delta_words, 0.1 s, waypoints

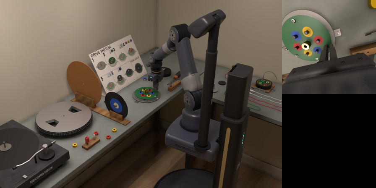R 94 1226 2115, 1 100 0, 62 0 79, 8. Base. Camera 1261, 0 51 86, 100 0 0

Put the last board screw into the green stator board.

R left 1 up 1 away 2 cw 7 open 9 B499500500
